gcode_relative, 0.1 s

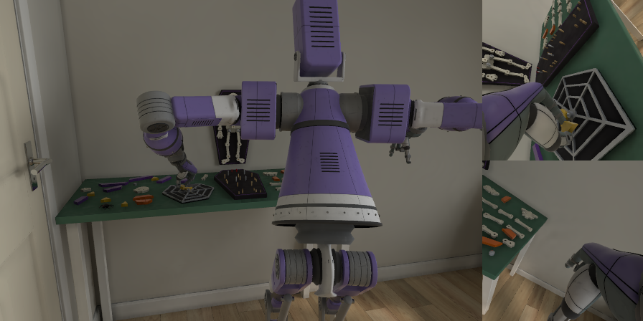R 360 -405 161, 0 0 -100, 98 18 0, 72, tips 15 -12 123, 15 106 124, 6 44 74, -10 40 66. L 287 485 47, 30 40 -87, -73 68 7, 7, tips 15 -32 124, 16 -63 125, 7 -45 63, -10 -43 56. Base. Camera -942 205 469, 97 3 -25, 4 -100 1

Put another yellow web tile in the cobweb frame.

T1 G91 G1 X0.0 Y0.0 Z0.0 A0.0 B0.0 C0.0 S71.7
T2 G91 G1 X0.9 Y-1.3 Z-1.0 A0.2 B0.0 C-0.2 S0.0
T2 M100 (thumb) 0.0 1.5 0.5
T2 M100 (index) -0.3 -1.6 0.0
